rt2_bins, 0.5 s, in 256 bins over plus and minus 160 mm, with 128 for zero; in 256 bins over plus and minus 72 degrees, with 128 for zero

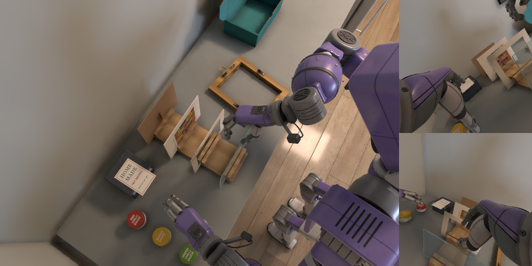R 433 163 1036, 1 37 -93, 93 33 14, 30, tips 15 25 124, 24 69 125, 6 69 125, -10 40 66. L 398 412 954, 42 0 -91, -91 0 -42, 96, tips 15 12 123, 21 -106 124, 4 -106 125, -13 -107 122. Base. Camera 310 422 1806, 26 -24 -94, -72 -70 -2

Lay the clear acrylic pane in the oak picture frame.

0 114 140 124 125 136 121 176 128 128 128 128 128 128 128 128 128 128 128 128 128 128 128 128 128 128 0 128 128 128 128 128 128 128 128 128 128 128 128 128 128 128
